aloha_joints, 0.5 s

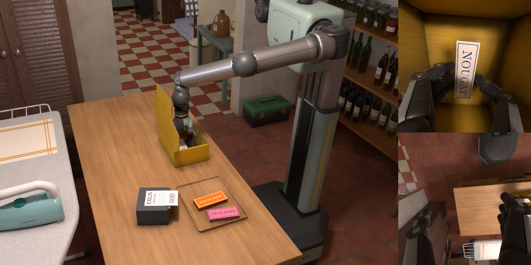R joints 4 140 -6 103 -76 49 14, 381 -520 471, 0 0 -100, 0 100 0, 126, tips 0 -75 145, 23 74 147, 0 74 147, -23 74 147. L joints 83 -3 -116 51 -65 11 -32, 605 6 35, -1 0 -100, 100 0 -1, 38, tips 0 29 145, 23 -27 147, 0 -27 147, -23 -27 147. Torso joints 815. Base. Camera 1056 1325 998, -31 -78 -54, -93 37 0
[1.456, -0.054, -2.033, 0.891, -1.137, 0.191, -0.556, 0.30, 0.000, 0.029, 0.145, 0.023, -0.027, 0.147, 0.000, -0.027, 0.147, -0.023, -0.027, 0.147, 0.077, 2.449, -0.097, 1.791, -1.334, 0.851, 0.247, 1.00, 0.000, -0.075, 0.145, 0.023, 0.074, 0.147, 0.000, 0.074, 0.147, -0.023, 0.074, 0.147, 0.815, 0.000, 0.000, 0.000]

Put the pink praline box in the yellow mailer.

[1.578, 0.045, -1.945, 1.076, -1.240, 0.184, -0.482, 0.47, 0.000, 0.039, 0.145, 0.023, -0.038, 0.147, 0.000, -0.038, 0.147, -0.023, -0.038, 0.147, 0.077, 2.449, -0.096, 1.792, -1.334, 0.851, 0.248, 1.00, 0.000, -0.075, 0.145, 0.023, 0.074, 0.147, 0.000, 0.074, 0.147, -0.023, 0.074, 0.147, 0.815, 0.000, 0.000, 0.000]
